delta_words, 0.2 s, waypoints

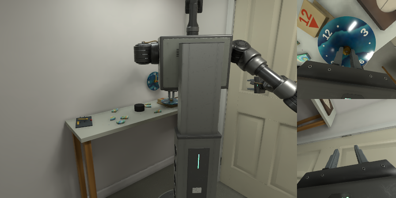R 708 270 1315, -17 17 97, -4 -99 17, 48. L 190 440 1592, 0 100 0, 90 0 -44, 22. Base. Camera 504, -1 26 96, 100 2 0

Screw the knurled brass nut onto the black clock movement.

R away 1 tipaway 0 L right 1 down 1 away 1 cw 44 close 21 B500500499
